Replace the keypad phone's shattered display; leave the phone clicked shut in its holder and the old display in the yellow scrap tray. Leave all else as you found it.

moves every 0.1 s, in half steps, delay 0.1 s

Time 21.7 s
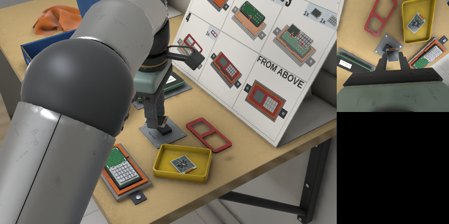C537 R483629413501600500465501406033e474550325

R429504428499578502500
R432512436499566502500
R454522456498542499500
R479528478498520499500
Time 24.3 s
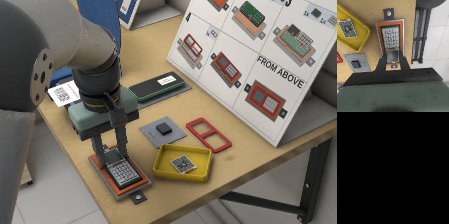C537 R464636394500600500414500449033e462536314

hold
hold
hold
hold
R502478501
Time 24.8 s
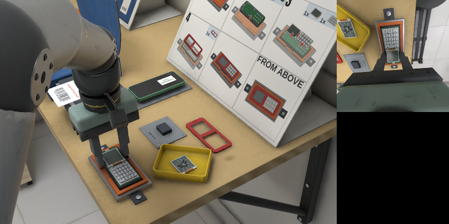C537 R464636394500600500414500449041e462536314

R511458505
R539458517
R571472528498500499519
R585488535
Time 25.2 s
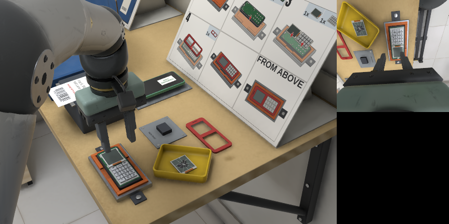C537 R468629396500600500414500448041e463536313

R586498537
R589502536
R589500536
R589500536502500501500
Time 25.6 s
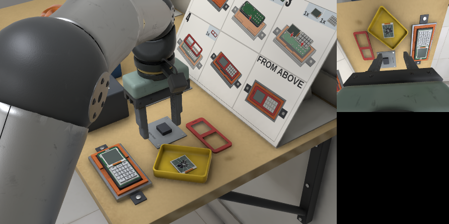C537 R490628405500600499414500449060e471544319

R584504537
R575512533
R561522526
R536524513
